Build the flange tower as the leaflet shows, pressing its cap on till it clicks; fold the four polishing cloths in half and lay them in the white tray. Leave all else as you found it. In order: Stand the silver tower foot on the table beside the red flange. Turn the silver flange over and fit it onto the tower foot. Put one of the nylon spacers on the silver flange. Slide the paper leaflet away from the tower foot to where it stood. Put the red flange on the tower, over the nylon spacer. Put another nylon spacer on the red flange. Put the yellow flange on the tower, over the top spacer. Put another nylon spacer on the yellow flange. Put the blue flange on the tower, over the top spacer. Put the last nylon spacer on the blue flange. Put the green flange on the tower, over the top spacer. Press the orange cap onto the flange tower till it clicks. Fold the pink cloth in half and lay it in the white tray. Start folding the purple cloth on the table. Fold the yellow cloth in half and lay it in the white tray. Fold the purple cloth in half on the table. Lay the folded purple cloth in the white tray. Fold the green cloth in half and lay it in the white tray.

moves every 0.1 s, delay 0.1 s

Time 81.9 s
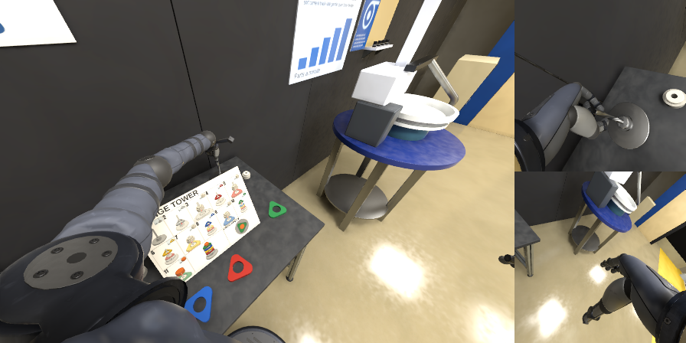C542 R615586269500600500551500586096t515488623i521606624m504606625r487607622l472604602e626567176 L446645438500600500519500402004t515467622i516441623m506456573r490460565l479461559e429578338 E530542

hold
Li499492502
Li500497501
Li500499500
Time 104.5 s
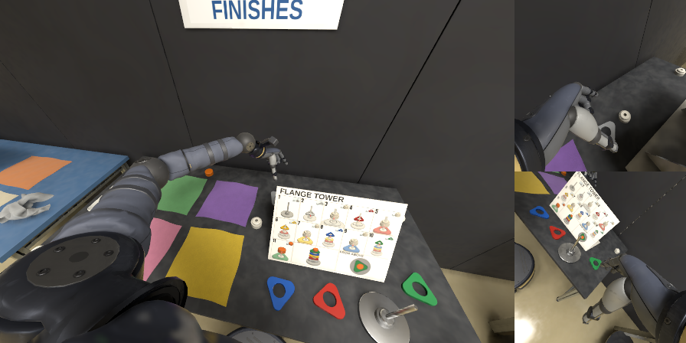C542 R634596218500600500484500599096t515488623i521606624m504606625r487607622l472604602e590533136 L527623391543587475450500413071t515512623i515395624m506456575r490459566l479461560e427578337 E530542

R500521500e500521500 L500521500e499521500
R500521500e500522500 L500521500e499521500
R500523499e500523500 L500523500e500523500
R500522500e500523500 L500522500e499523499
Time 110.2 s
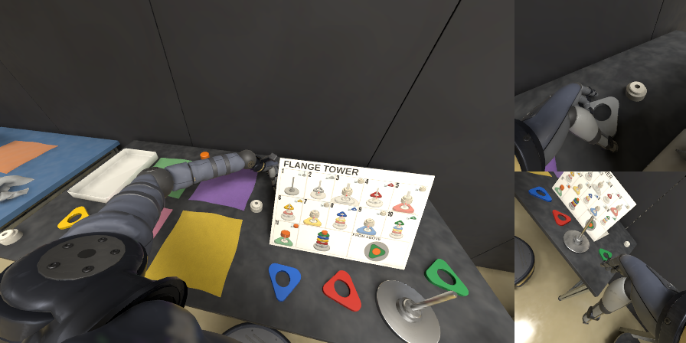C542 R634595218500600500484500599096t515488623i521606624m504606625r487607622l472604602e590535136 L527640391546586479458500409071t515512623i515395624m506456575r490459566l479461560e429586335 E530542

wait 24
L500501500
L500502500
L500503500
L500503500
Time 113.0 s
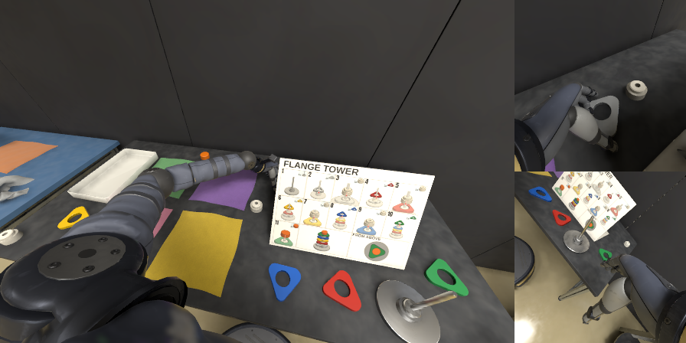C542 R634595218500600500484500599096t515488623i521606624m504606625r487607622l472604602e590535136 L527641392545586479458500409071t515512623i515395624m506456575r490459566l479461560e429586335 E530542

L500502500
L500502500
L500502500
L500502500
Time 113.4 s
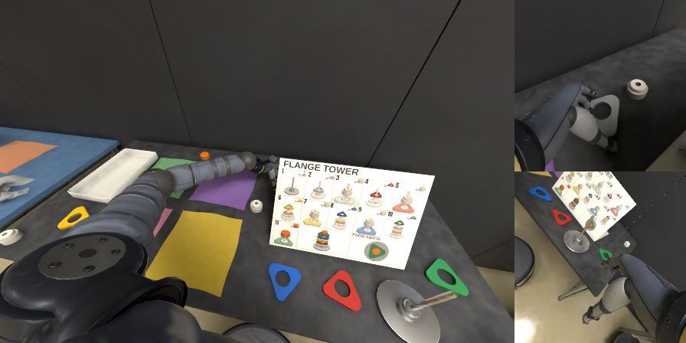C542 R634595218500600500484500599096t515488623i521606624m504606625r487607622l472604602e590535136 L527642392545586479458500409071t515512623i515395624m506456575r490459566l479461560e429587335 E530542

L500502500
L500503500
L500503499
L500504499
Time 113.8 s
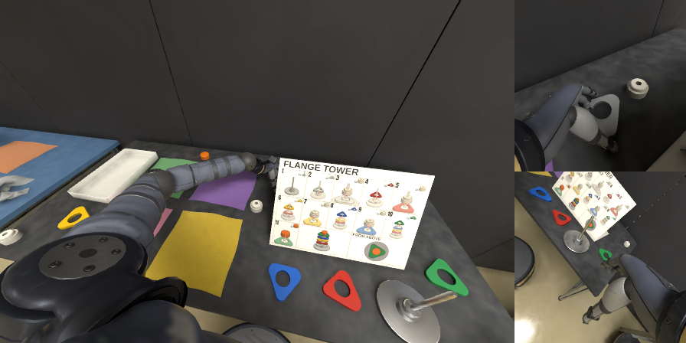C542 R634595218500600500484500599096t515488623i521606624m504606625r487607622l472604602e590535136 L527643392546586479458500409072t515512623i515395624m506456575r490459566l479461560e430587335 E530542

R500500500
L500500500
hold
hold
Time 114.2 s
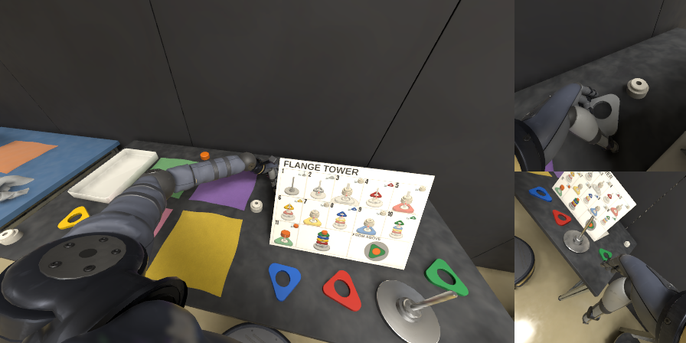C542 R634595218500600500484500599096t515488623i521606624m504606625r487607622l472604602e590535136 L527643392545586478457500409072t515512623i515395624m506456575r490459566l479461560e430587335 E530542

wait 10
Li501499500
hold
Lt499495501i500501500
L499500499t499490502i499505502
Lt500490501
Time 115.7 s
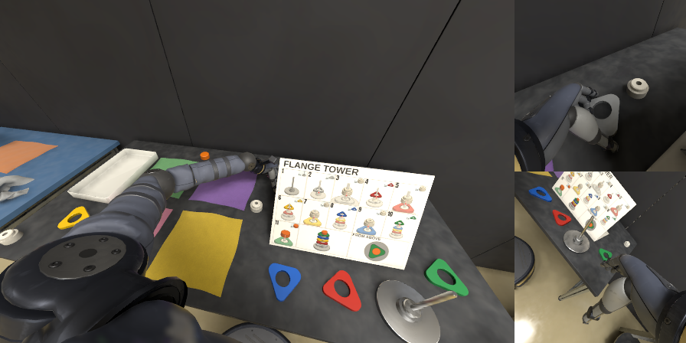C542 R634595218500600500484500599096t515488623i521606624m504606625r487607622l472604602e590535136 L527642392545586479458500409071t515511623i516396624m506456575r490459566l479461560e430587335 E530542

Li500505501
Lt500493501i499500500
Lt499492501
Lt499492501i500499500
Lt499493500
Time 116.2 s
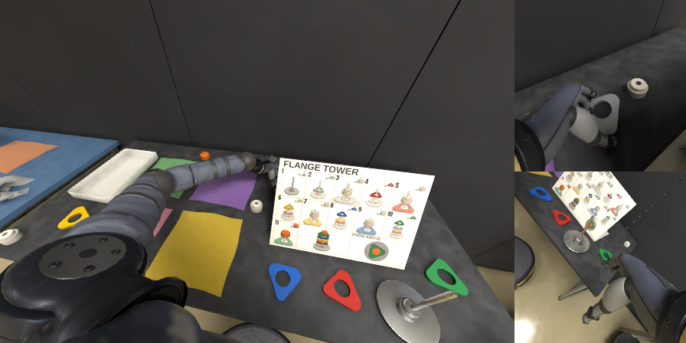C542 R634595218500600500484500599096t515488623i521606624m504606625r487607622l472604602e590535136 L527642392545586478458500409063t516505624i515398625m506456575r490459566l479461560e429587335 E530542

Lt499493500
Lt499496501i500503501
Lt499486501i500514503m500500498r500500498l500499498
Lt499476501i500524504m500500497r500500497l501500497
Lt500470499i501527503
Lm500500497r500500497l501500497
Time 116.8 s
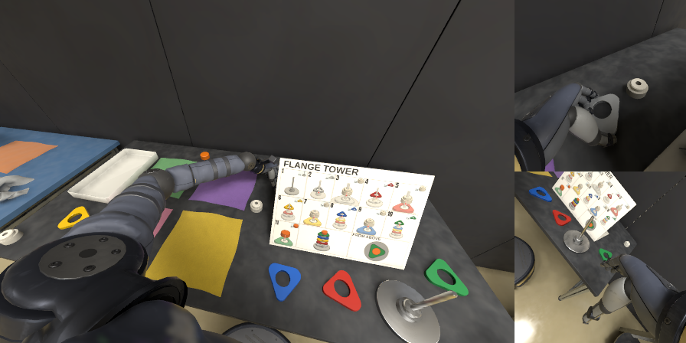C542 R634595218500600500484500599096t515488623i521606624m504606625r487607622l472604602e590535136 L527642392545586478458500409059t517502624i515400626m506456572r490459564l479461558e429587335 E530542

Lt500469499i501527503m500500497r500500497
Lm500500497l500500497
Lm501500497r500500497l500500498
hold
Lm500500497r500499497l500499498
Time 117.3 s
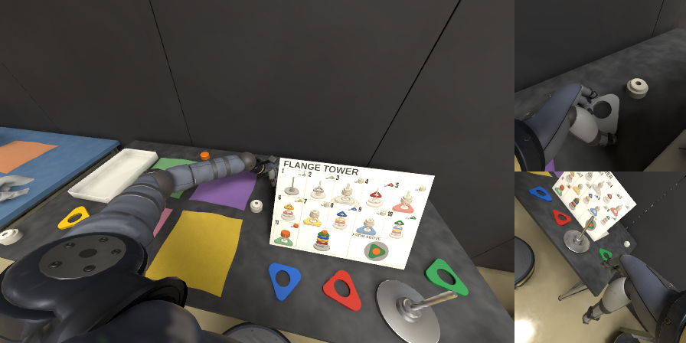C542 R634595218500600500484500599096t515488623i521606624m504606625r487607622l472604602e590535136 L527642392546586479458500409058t517501624i515401626m506456568r490460560l479461554e429587335 E530542

hold
L501499501m500500497l500499498
L501495501m500500497r499499499
L500489501
L500482500
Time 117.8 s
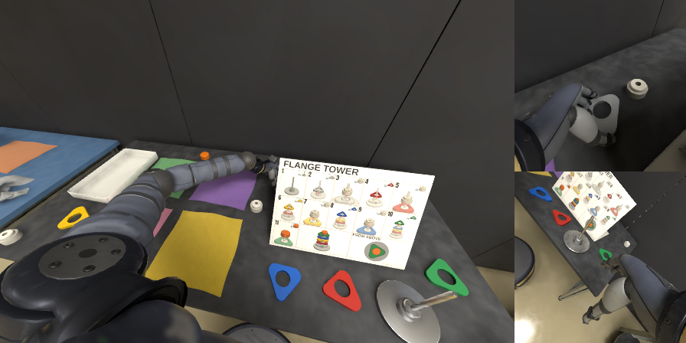C542 R634595217500600500484500599096t515488623i521606624m504606625r487607622l472604602e590535135 L527641391545587478458499409058t515501624i515400626m506456564r490459557l479460552e429587335 E530542

L500479500m500499499r500499499l500499499
L500479500
L500483500
L500488500
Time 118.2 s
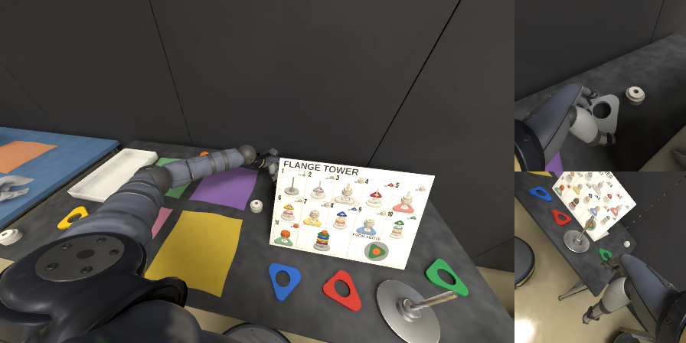C542 R634595218500600500484500599096t515488623i521606624m504606625r487607622l472604602e590535136 L527633392545586479458500409058t515501624i515400626m506455563r490458556l478459551e428584335 E530542

R500500500 L499493500
Lt503470499r500499500
hold
hold
L500489501
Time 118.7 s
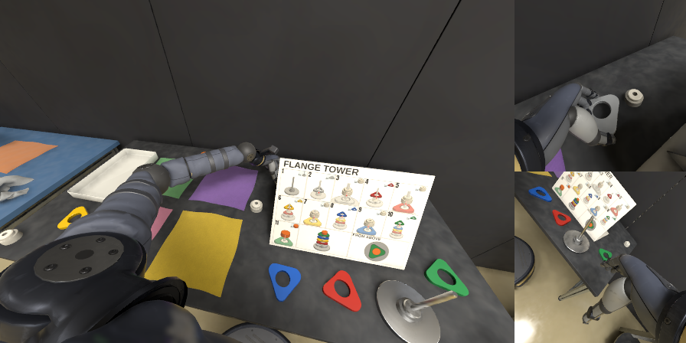C542 R634595218500600500484500599096t515488623i521606624m504606625r487607622l472604602e590535136 L527631391545586478458500409058t515501624i515400626m506455563r490457556l478459551e427583335 E530542

L499478501500501500500
L498466502501502500500
L497461501500502500500
L498457502500502500500t504470499i500527503
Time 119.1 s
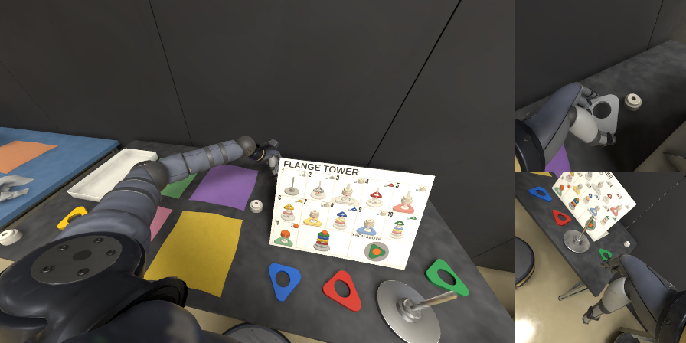C542 R634595218500600500484500599096t515488623i521606624m504606625r487607622l472604602e590535135 L526623392545587478456500410058t515500624i515400626m506455563r490457556l478459551e426580336 E530542

L498457502500503500500e499482505
L498457503500503500500e499480505
L497457503500503499500
L498458502
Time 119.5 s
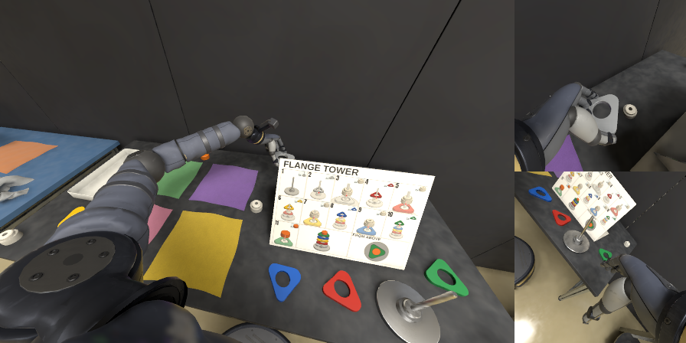C542 R634595218500600500484500599096t515488623i521606624m504606625r487607622l472604602e590535135 L526605393544587477453500412058t517500625i513400625m506455563r490457556l478459551e426573338 E530542

L498457501500502500500
L500458498500503500500t500470499
L501460494500503500500
L503463489501502500500
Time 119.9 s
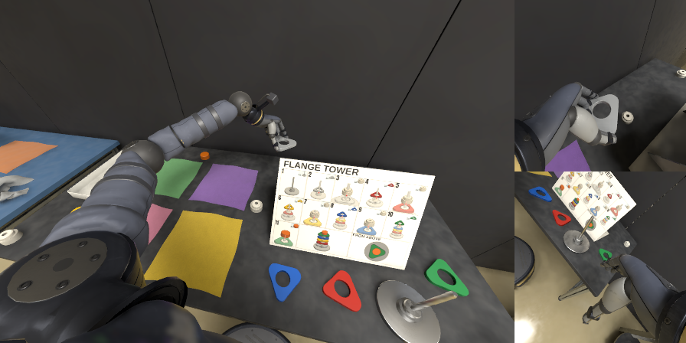C542 R634595218500600500484500599096t515488623i521606624m504606625r487607622l472604602e590535135 L525587393544586475450500413058t517500625i513400625m506455563r490457556l478459551e427567340 E530542

L505465484501502500500
L507467479500503500500
L509469474500503500500
L512475471500503500500e503488502
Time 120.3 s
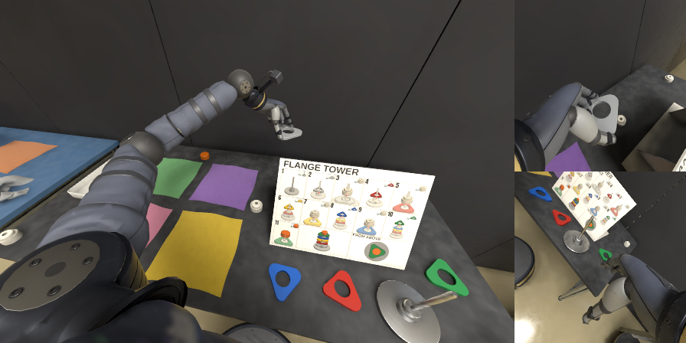C542 R634595218500600500484500599096t515488623i521606624m504606625r487607622l472604602e590535135 L527572387543587474447501415058t516500625i513400625m506455563r490457556l478459551e428561341 E530542

L514480470e504490502
L516485468500502500500e505493502
L518489467
L520494466
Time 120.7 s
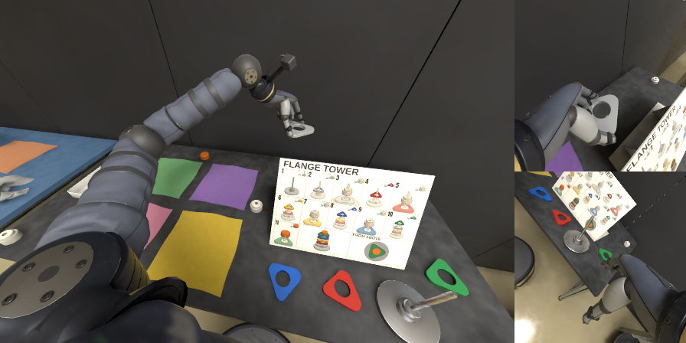C542 R634595218500600500484500599096t515488623i521606624m504606625r487607622l472604602e590535136 L533563374542587473444501417057t516500625i513400625m506455563r490457556l478459551e430557342 E530542

L521497465t500471498i503528503
L522499464500501500500
L522499465
L522498465500501499500
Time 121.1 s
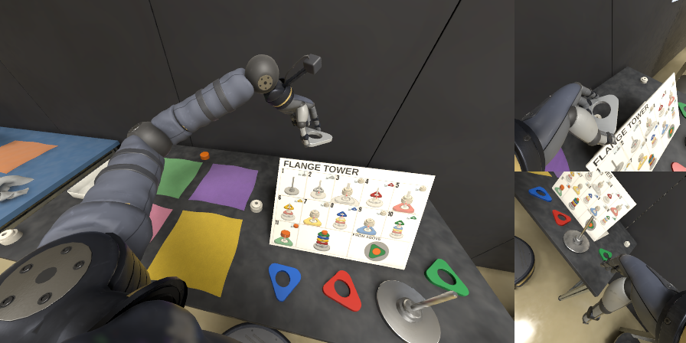C542 R634595218500600500484500599096t515488623i521606624m504606625r487607622l472604602e590535136 L542562358541587472443500418057t515499624i514400625m506455563r490457556l478459551e435556343 E530542

L522498465e518494504
Re500499500 L522499465500501500500
L522502465t502478495i502520495
L522504465499501500500t502467491i503532488
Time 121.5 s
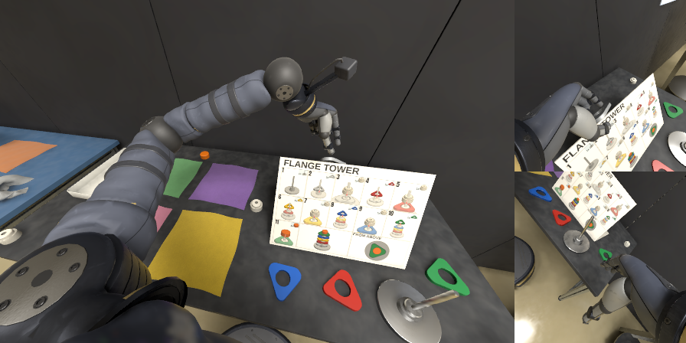C542 R634595218500600500484500599096t515488623i521606624m504606625r487607622l472604602e590534136 L551561343541587472443501418019t516474623i516426628m506455563r490457556l478459551e443554345 E530542

L518505473t499502502i500514498m500502512r500503510l501502509
L509502487t498508504i498498502
Lt499509504i499496503
Li500502501m500499503
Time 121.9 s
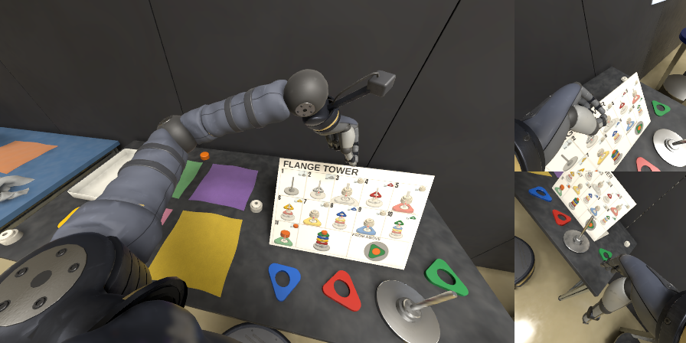C542 R634596218500600500484500599096t515488623i521606624m504606625r487607622l472604602e590535136 L558563332541586471442500419000t515464623i516444625m506457571r490460563l479461557e451553346 E530542

L499500500t500496500
Lt500495500i501506500
Lt500495500i501506499
L498500503t500506500i499493499
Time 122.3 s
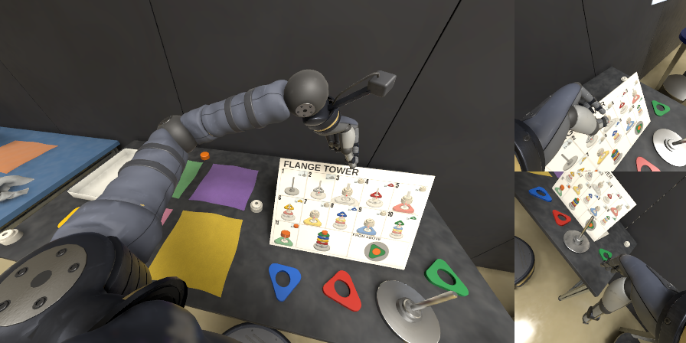C542 R634595218500600500484500599096t515488623i521606624m504606625r487607622l472604602e590535136 L558563332541586471442500419000t515464624i516445626m506456574r490460566l479461560e452554346 E530542

L493499511t500508500i499489499
L486499521t500505500i499492500
L480500530500499500500t500508500i499489500
L477500536i499494500
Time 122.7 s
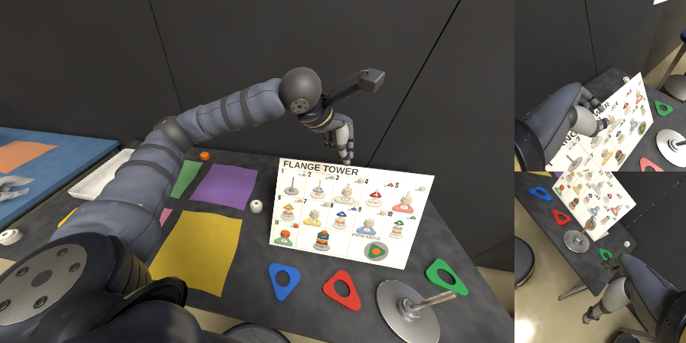C542 R634595218500600500484500599096t515488623i521606624m504606625r487607622l472604602e590535136 L556563336541586471442500419007t515469624i516438625m506456574r490460566l479461560e448554346 E530542

L476499537t500511500i499489500
L476499537t500504500i500496500
L476499537500499500500t500510500i500489500
L476499536t500505500i500495500
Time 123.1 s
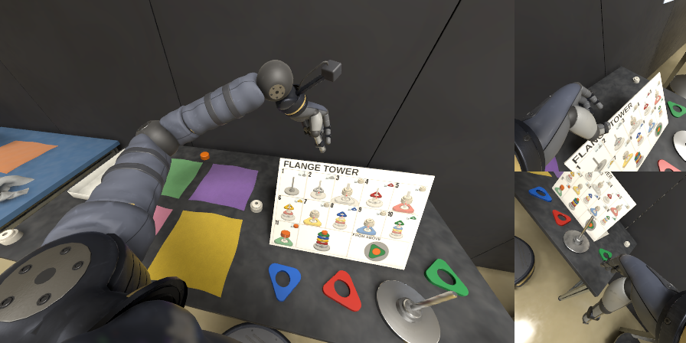C542 R634595218500600500484500599096t515488623i521606624m504606625r487607622l472604602e590535136 L546563352541586471442500418020t515478624i515429625m506456574r490460566l479461560e438556344 E530542

L476499536t500512500i500488500e484498496
L477500536t500504500i500497500
L477502536500499500500t500511500i500490500
L478507535t500504500i500497500
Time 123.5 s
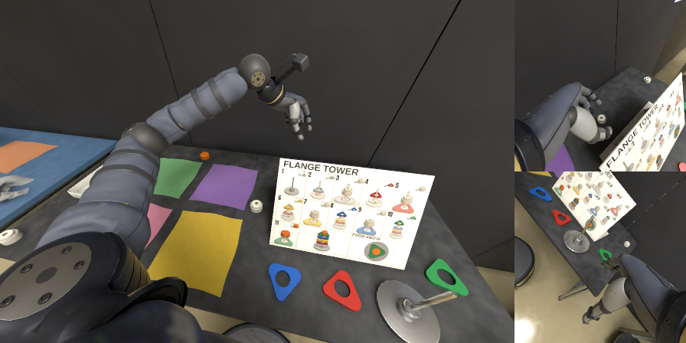C542 R634595218500600500484500599096t515488623i521606624m504606625r487607622l472604602e590535136 L536563368542586471443500418034t515487624i515419625m506456574r490460566l479461560e431557342 E530542

L480514533500498501500t500511500i500489500
L482521530500497501500t500504500i500496500
L483526528t500511500i500489500
L485529526501498500500t500505500i500496500
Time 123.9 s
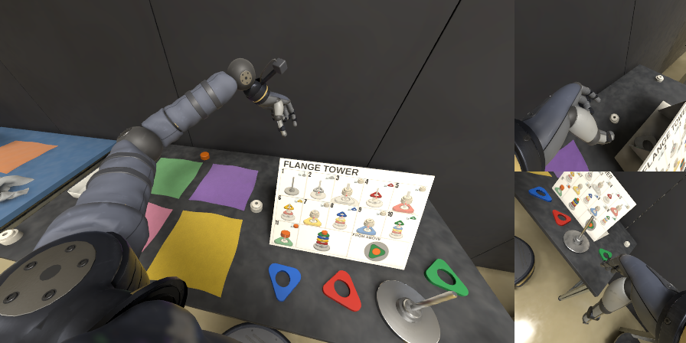C542 R634595218500600500484500599096t515488623i521606624m504606625r487607622l472604602e590535136 L527568383542587472445499416048t515496625i515410625m506456574r490460566l479461560e428559341 E530542

L486532524501497500500t500512499i500489499
L488534519t500511498i500489498
L491537512e493510496
L494536506500499500500
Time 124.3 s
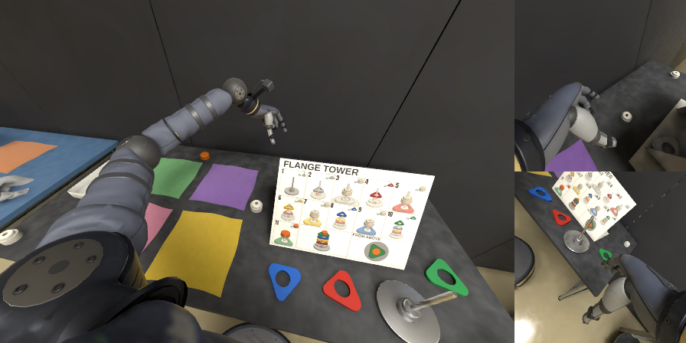C542 R634595218500600500484500599096t515488623i521606624m504606625r487607622l472604602e590535136 L521582393542587474448500415065t515507624i515399625m506456574r490460566l479461560e425565340 E530542

L495528503
L498517500
L500508500
hold
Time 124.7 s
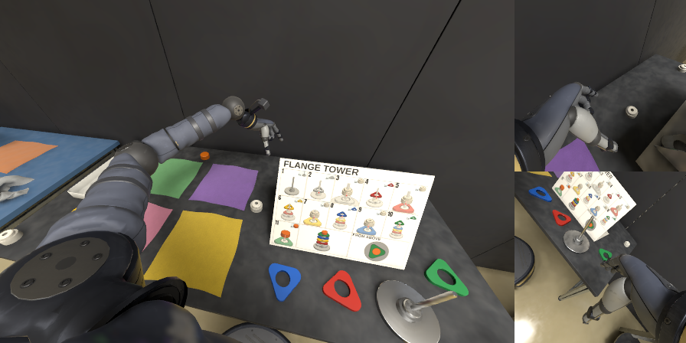C542 R634595218500600500484500599096t515488623i521606624m504606625r487607622l472604602e590535136 L519594395543587474448500414071t515512623i515395624m506456574r490460566l479461560e423568338 E530542

L500500500
hold
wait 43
L499500500
R500500499 L498500500 B500500498
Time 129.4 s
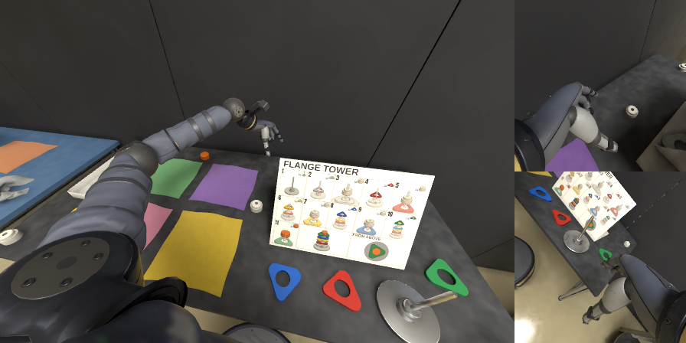C542 R634595218500600500484500599096t515488623i521606624m504606625r487607622l472604602e590534136 L519595395543587474448500414071t515512623i515395624m506456574r490460566l479461560e423568338 E530542

R500500498 L498500500 B500500497
R500500497500501500500 L497499500 B500500495
R500500496 L496499500500499500500 B500500493
R500500496 L495500500 B500500491
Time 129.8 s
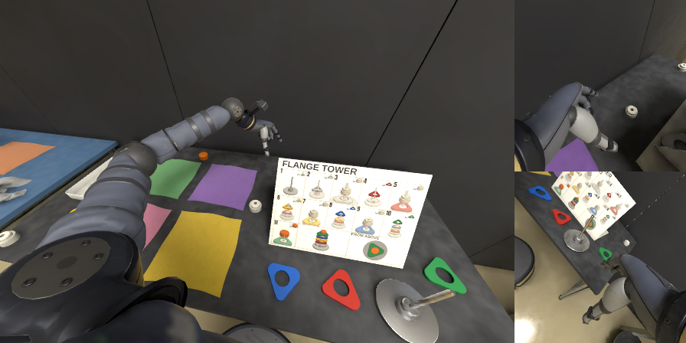C542 R634595217500600500485500599096t515488623i521606624m504606625r487607622l472604602e590534136 L518595395543587474448500414071t515512623i515395624m506456574r490460566l479461560e422568338 E530542

R500500496500501500500 L493500501500499500500 B500500489
R500500496 L490500501500498500500 B500500488
R499500497 L488500501500498500500 B500500487
R499499497 L485499501500498500500 B500500486
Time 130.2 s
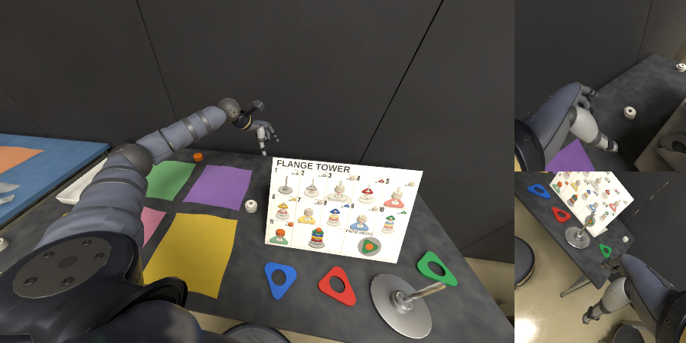C542 R634596215500600500486500599096t515488623i521606624m504606625r487607622l472604602e588534135 L514595396543587475451500413071t515512623i515395624m506456574r490460566l479461560e419568337 E530542

R500499497500501500500 L484499502500497500500 B500500484
R500500497 L483500501500497500500 B500500483
R500500497 L481501501500497500500 B500500482
R500500497 L479500501500497500500 B500500481
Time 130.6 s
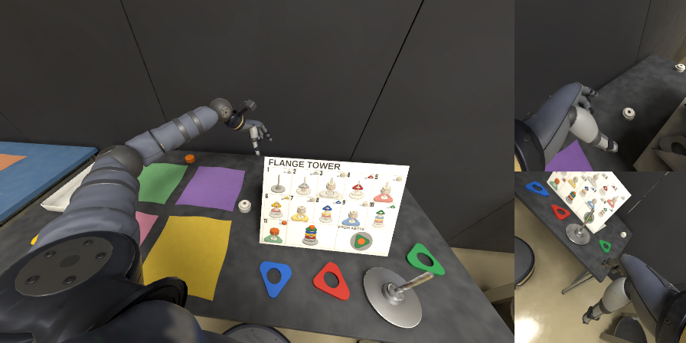C542 R633595214500600500487500599096t515488623i521606624m504606625r487607622l472604602e587534135 L507595397544587477454500411071t515512623i515395624m506456574r490460566l479461560e414568334 E530542

R500500497500501500500 L478500501500497500500 B500500479
R500500497 L477500500500496500500 B500500478
R500500497 L475500500500496500500 B500500478
L473499500500496500500 B500500478
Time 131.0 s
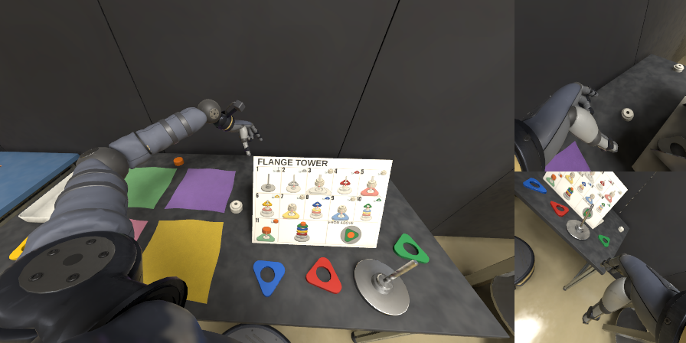C542 R634595213500600500487500599096t515488623i521606624m504606625r487607622l472604602e587534134 L497595397546587480459500409071t515512623i515395624m506456574r490460566l479461560e407566330 E530542

R499500499 L473500499499496500500 B500500477
R499500499 L473500499500496500500 B500500476
R500500498500501500500 L472500499500496500500 B500500476
L471500497500495500500 B500500476
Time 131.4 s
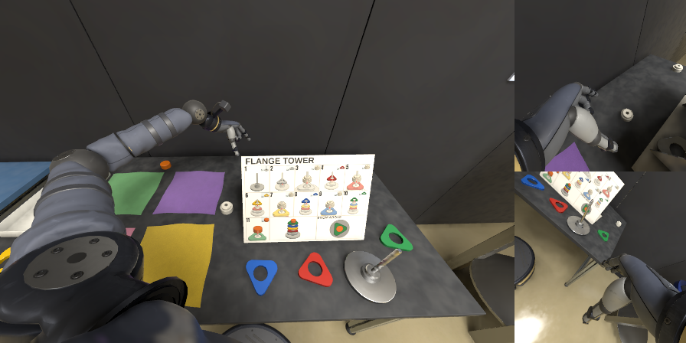C542 R633595212500600500488500599096t515488623i521606624m504606625r487607622l472604602e586534134 L485595397547587483465500406071t515512623i515395624m506456574r490460566l479461560e399564324 E530542

L471500497500495500500 B500500475
L471500497500496500500 B500500475
L471500496500496500500 B500500476
L470500495500495500500 B500500477
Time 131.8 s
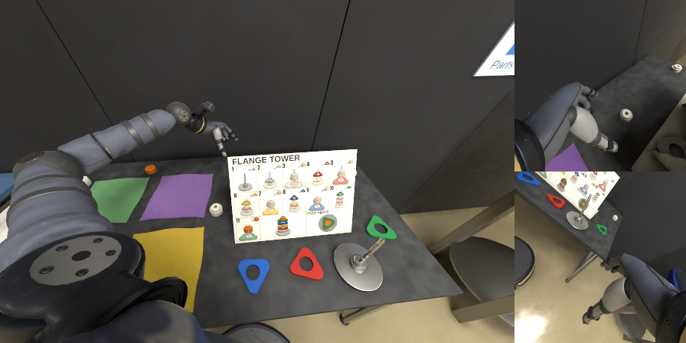C542 R633595212500600500488500599096t515488623i521606624m504606625r487607622l472604602e586534134 L473595396548587486472500404071t515512623i515395624m506456574r490460566l479461560e391560317 E530542

L470500495499495500500 B500500477
L471500495499495500500 B500500477
R500500501 L473500494500495500500 B500500477
L473500494500496500500 B500500478
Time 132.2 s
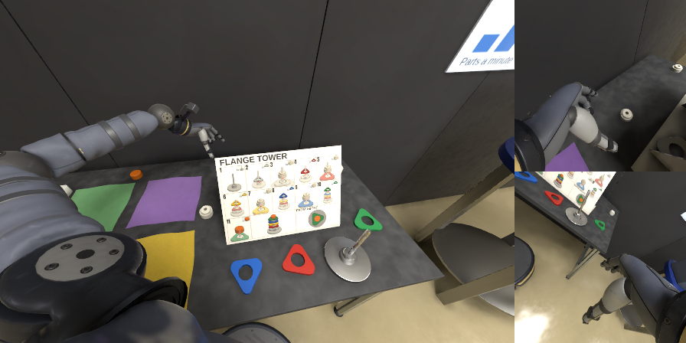C542 R633595212500600500488500599096t515488623i521606624m504606625r487607622l472604602e586534134 L460595394549587490479500402071t515512623i515395624m506456574r490460566l479461560e385554310 E530542

R500500502500499500500 L473500494500496500500 B500500479
R500500502 L474500493500496500500 B500500480
R500500502 L475500493500496500500 B500500482
R500500502 L476499493500496500500e493492485 B500500483
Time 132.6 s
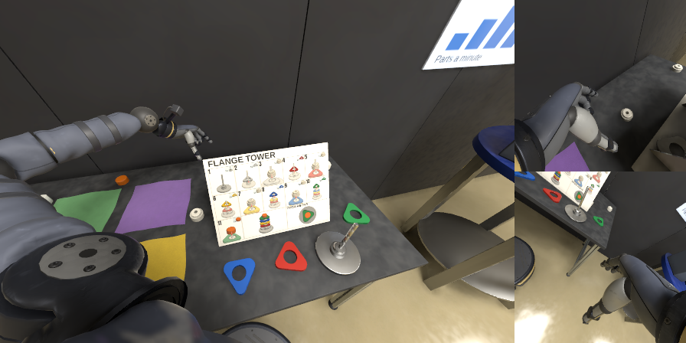C542 R633595213500600500487500599096t515488623i521606624m504606625r487607622l472604602e586534134 L448595391550587493486500401071t515512623i515395624m506456574r490460566l479461560e380548302 E530542

R500500503500499500500 L477500493500496500500 B500500484
R500500503 L480500494500497500500 B500500485
R500500502 L482501494499497500500 B500500486
R500500503 L483500494500497500500 B500500488
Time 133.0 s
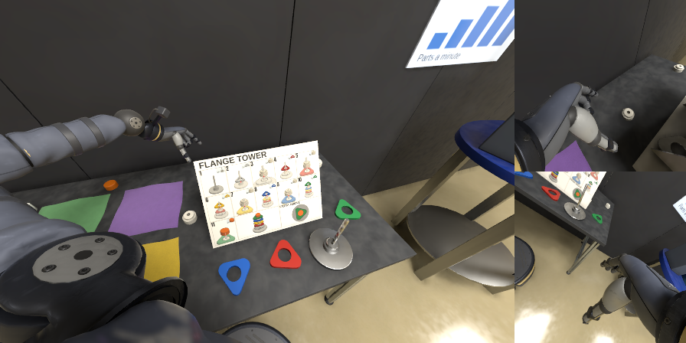C542 R634596214500600500487500599096t515488623i521606624m504606625r487607622l472604602e587534134 L439595389550586496491500400071t515512623i515395624m506456574r490460566l479461560e378545295 E530542

R500500503500499500500 L484500494500497500500 B500500489
R500500503 L486500494500498500500 B500500491
R500500503 L488500495500498500500 B500500493
R500500504500499500500 L489500496500498500500 B500500495
